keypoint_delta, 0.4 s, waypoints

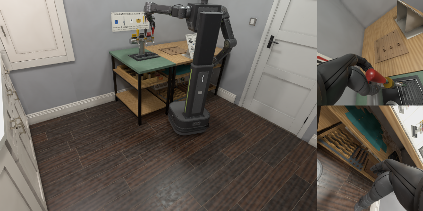R 683 855 2123, 20 98 -2, -41 10 91, 81, tips 13 -10 103, 18 89 104, 3 90 105, -11 90 102, -24 88 86. L -51 432 2337, -2 100 -3, -47 -3 -88, 37, tips 13 -14 105, 20 -64 105, 6 -64 105, -8 -33 55, -18 -32 49. Base. Camera 1515, 3 55 84, 100 -5 0

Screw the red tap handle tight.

R500501501500499499500499499t500500500i500500500m500500500r500500500l500500500 L501499499555502498456499512t500500500i500500500m500500500r500500500l501500502 B500500500
